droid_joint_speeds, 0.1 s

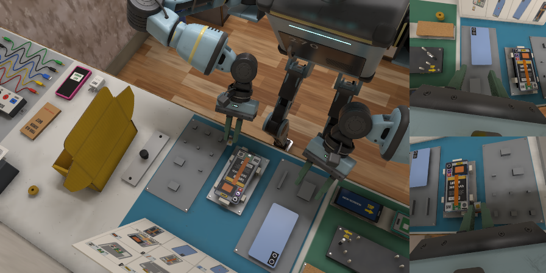R joints 136 36 -115 137 -130 74 102, 457 -119 921, 60 9 -80, 14 -99 0, 15. L joints 113 46 -85 129 -129 80 72, 515 138 959, 62 -15 -77, -23 -97 0, 50. Torso joints 390. Base. Camera 882 154 1836, -37 -33 -87, -50 86 -11

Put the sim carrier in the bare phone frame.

[-0.21, -0.79, 0.30, -0.27, 0.23, 0.50, 0.51, 0.88, -0.02, 0.00, -0.01, -0.01, -0.01, -0.02, 0.00, 0.55, 0.006, 0.000, 0.000, 0.00]
